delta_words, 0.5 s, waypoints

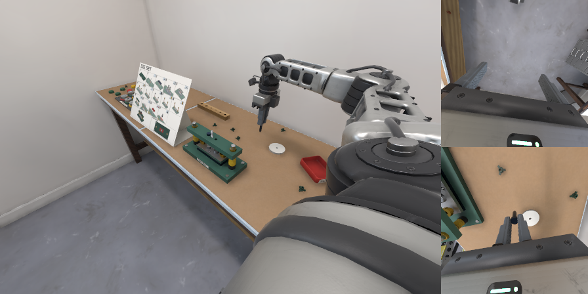R 168 349 579, 0 100 0, 70 0 72, 14. L -424 123 66, 0 100 0, -70 0 -72, 110. Base. Head -46 40. Camera 1267, 0 64 77, 100 0 0

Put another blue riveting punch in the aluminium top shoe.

R left 44 up 22 near 20 ccw 1 close 14 L left 1 down 1 tipaway 0 E500500
